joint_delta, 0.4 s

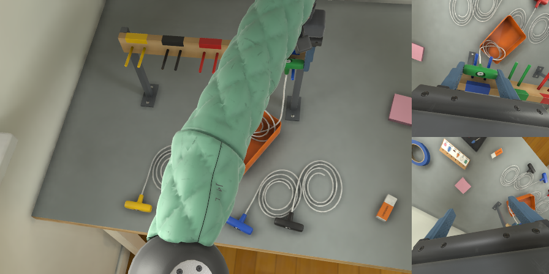R joints 151 62 -124 115 -58 98 -133, 595 -371 376, 0 0 -100, 0 100 0, 110. L joints 112 -2 -100 66 116 -95 15, 805 -240 257, -7 8 -99, 78 63 0, 64. Torso joints 563. Camera 483 170 958, 39 -23 -89, -65 -75 -9

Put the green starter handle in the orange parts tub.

R500500500500500500501500 L508539514560494520509490
